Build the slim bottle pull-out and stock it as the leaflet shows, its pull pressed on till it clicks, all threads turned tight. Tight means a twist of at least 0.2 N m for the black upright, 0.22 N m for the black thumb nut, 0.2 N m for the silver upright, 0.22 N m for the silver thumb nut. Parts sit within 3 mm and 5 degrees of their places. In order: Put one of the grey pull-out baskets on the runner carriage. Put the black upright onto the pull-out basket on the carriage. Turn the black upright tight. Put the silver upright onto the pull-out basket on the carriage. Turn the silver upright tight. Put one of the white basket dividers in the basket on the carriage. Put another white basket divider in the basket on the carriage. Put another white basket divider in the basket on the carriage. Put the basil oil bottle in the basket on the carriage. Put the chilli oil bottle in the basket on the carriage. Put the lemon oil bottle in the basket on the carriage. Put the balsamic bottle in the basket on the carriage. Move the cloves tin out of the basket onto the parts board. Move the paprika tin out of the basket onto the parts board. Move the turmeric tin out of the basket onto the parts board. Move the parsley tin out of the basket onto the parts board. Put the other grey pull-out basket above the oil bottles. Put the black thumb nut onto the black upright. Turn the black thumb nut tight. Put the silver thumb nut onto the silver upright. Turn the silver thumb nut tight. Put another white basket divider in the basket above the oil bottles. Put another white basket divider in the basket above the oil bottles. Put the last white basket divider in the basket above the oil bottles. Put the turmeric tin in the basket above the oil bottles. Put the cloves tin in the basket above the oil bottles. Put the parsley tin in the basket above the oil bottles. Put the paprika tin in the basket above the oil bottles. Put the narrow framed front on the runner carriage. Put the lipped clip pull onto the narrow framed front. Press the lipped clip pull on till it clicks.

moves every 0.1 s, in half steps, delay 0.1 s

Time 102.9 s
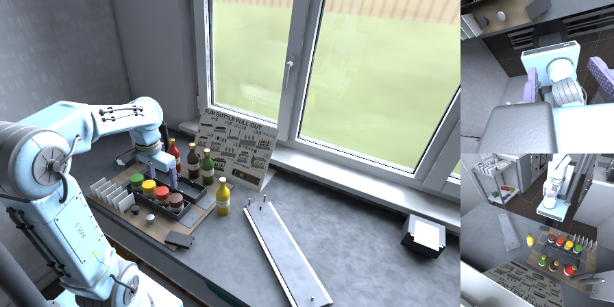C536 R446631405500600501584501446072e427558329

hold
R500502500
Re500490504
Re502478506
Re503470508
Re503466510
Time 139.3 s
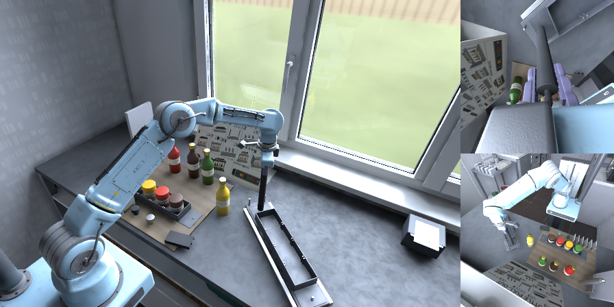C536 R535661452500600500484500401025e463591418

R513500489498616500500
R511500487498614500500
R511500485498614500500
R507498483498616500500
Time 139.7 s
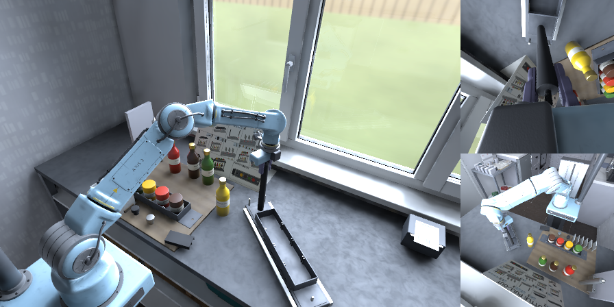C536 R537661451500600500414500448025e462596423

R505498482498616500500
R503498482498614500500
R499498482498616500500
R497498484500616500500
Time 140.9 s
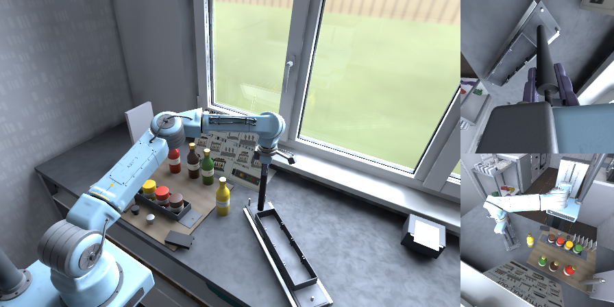C536 R534661446500600500524500597025e453612438

hold
R504496494500500500510
R504496494500500500509
hold
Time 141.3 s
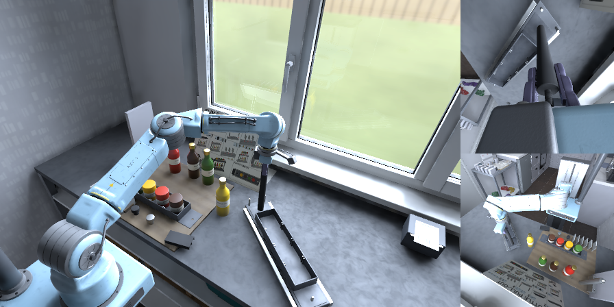C536 R534661446500600500526500596028e453612438

hold
R500502496
R498502494
R502500494500474500500
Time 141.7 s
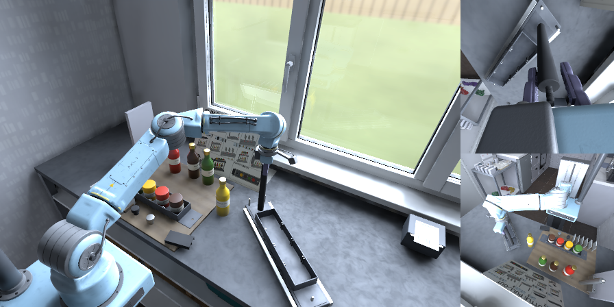C536 R535661445500600500526500596034e454612437

R508500499500428500500
R514500501500396500500
R514500503500386500500
R513500507500388500500
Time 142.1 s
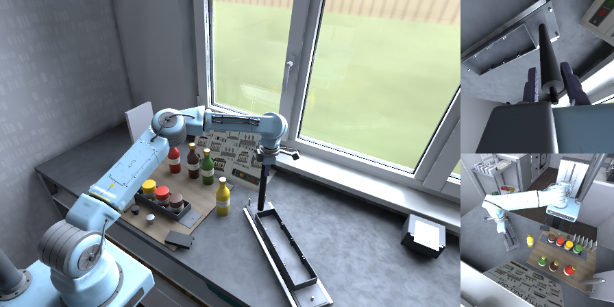C536 R536661445500600500491500600034e455607434

R511500511500388502500
R509500513500388502500e518484475
R507500515500386500500e516486479
R503500516500388500500e514484479
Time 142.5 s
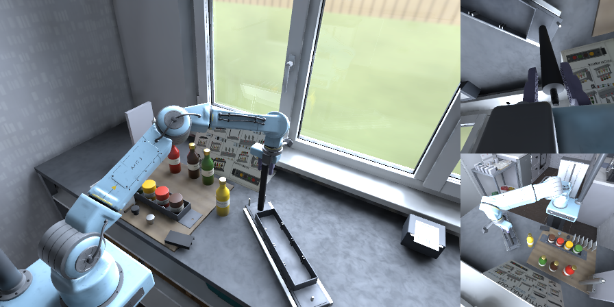C536 R539661447499600500413499548034e460602428

R499498516500388500500e512482481
R495500514500388502500e509484483
R493500513500386502500
R491502513500388500500
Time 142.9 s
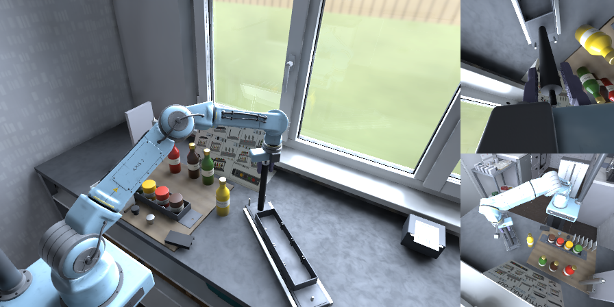C536 R539661450500600500406500465034e462598424

R489500511500386500500
R485500507500388502500
R486500503500388502500
R484500501500388500500
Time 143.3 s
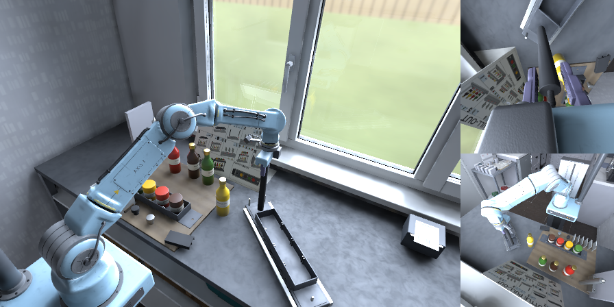C536 R536661452500600500466499406034e464593419

R484500499500388500500
R484500495500388500500
R487500491500388500500
R489498489500388502500
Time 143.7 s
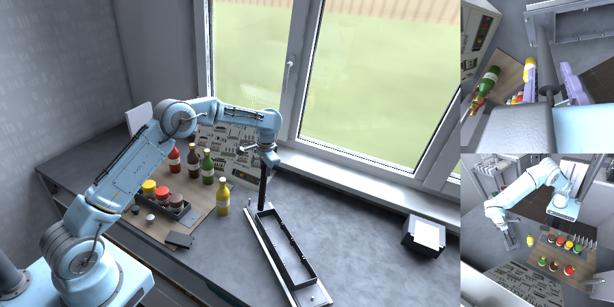C536 R534661452500600500539499408034e464587413

R493500487500386502500e508484473
R495500488502388500500
R497500486500390500500
R501500486500392500500
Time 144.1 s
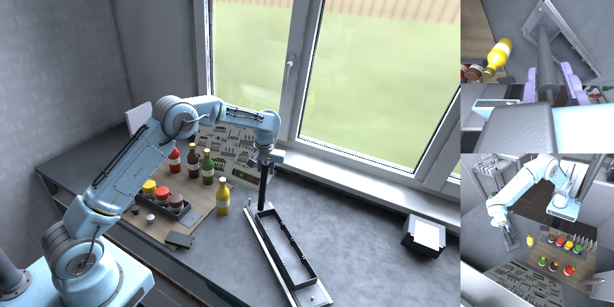C536 R531661449500600500598500479034e466583407

R505500488500392500500
R507500489500392500500
R509500489500394502500
R511500491500394502500
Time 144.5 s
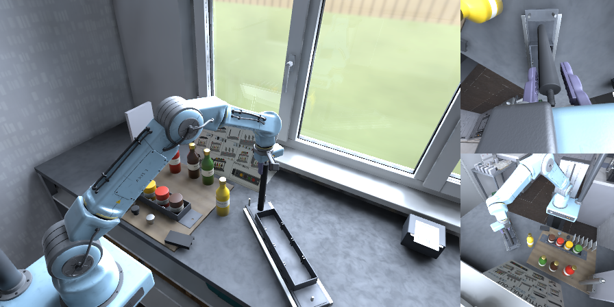C536 R532661446501600500582499558034e470582400

R512500495502396500500
R512500497502402500500
R508500501500440500500
R504500506500478500500
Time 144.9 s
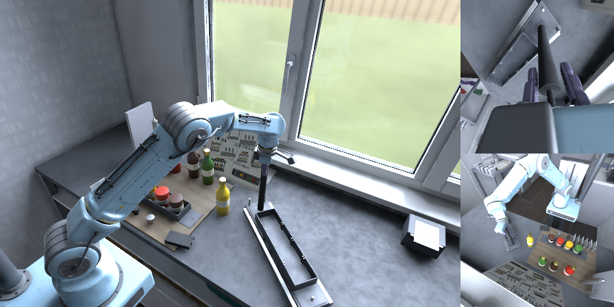C536 R535661445500600501518499598034e475584394

hold
hold
R500500502500502500466
hold
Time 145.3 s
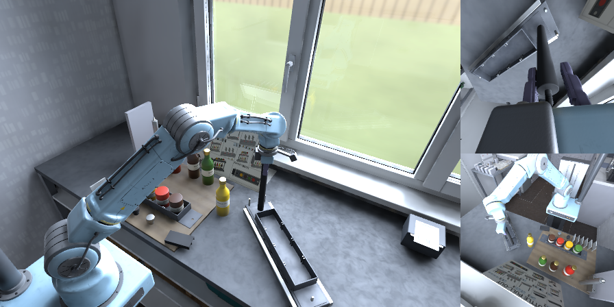C536 R535661445500600501508499600034e476584394

hold
hold
hold
hold
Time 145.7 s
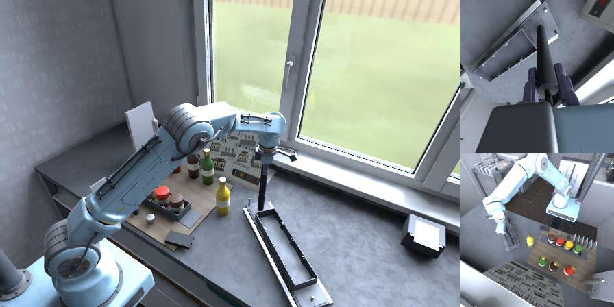C536 R535661445500600501508499600025e476584394

R500500500500508500500
R496500502500544500500
R492500501500584500500
R490502505500602500500
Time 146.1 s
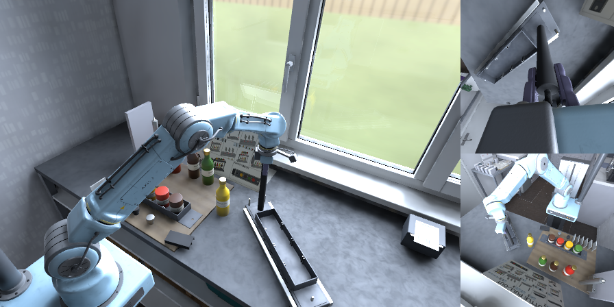C536 R535661445500600501522499597025e475584395

R490502505500602500500
R491502507500604500500
R493502509500606500500
R495502510500610500500
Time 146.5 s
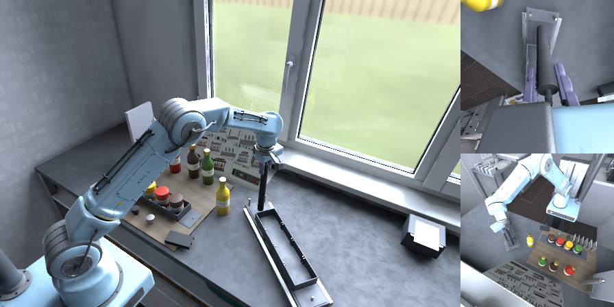C536 R533661447500600501585499553025e471582400

R499502510500610500500
R501500510500610500500e479512538
R503502510498608500500e481516539
R505502508498610500500
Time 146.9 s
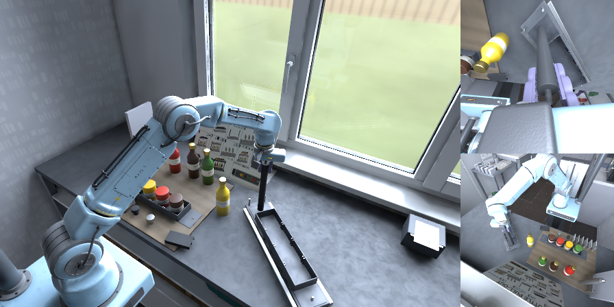C536 R532661449500600500596500473025e466584407

R509502507498614500500
R512500505498614500500
R514500503498616500500
R514500501498614500500
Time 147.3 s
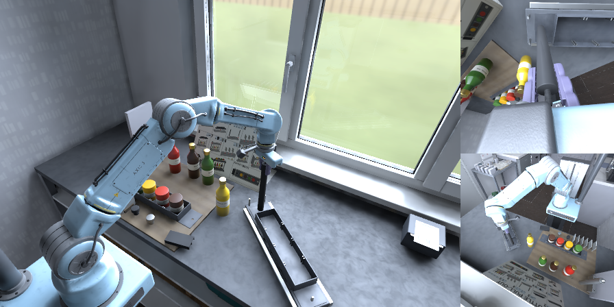C536 R533661451500600500543500410025e464588414

R514500497498614500500
R514500495498616500500
R515500491498616500500
R513500489498614500500
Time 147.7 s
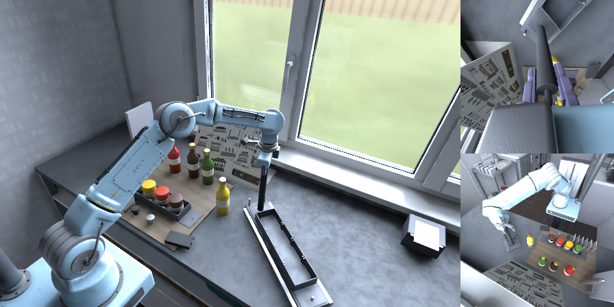C536 R536661452500600501459501409025e463592419

R511500487498614500500
R509500485498614500500
R507500485498614500500e492526523
R505500482498614502500e492530525
